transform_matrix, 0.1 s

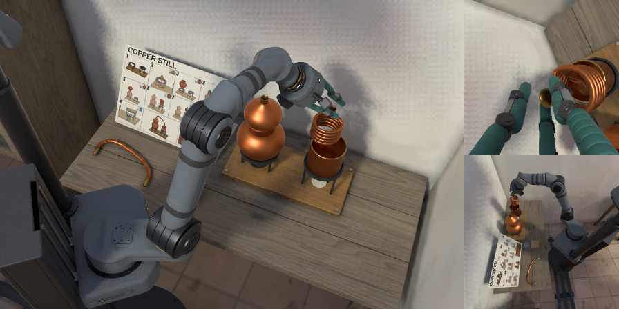R 715 170 1129, 68 1 -73, -36 -87 -35, 30. Base. Camera 171 -600 2121, 18 57 -80, 95 -30 1
matrix: 0.640 -0.355 0.681 0.715 -0.496 -0.868 0.013 0.170 0.587 -0.347 -0.732 1.129; gripper: 0.030
base: 0.000 0.000 0.000

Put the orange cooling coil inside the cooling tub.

matrix: 0.636 -0.333 0.696 0.740 -0.486 -0.874 0.026 0.180 0.600 -0.355 -0.717 1.128; gripper: 0.020
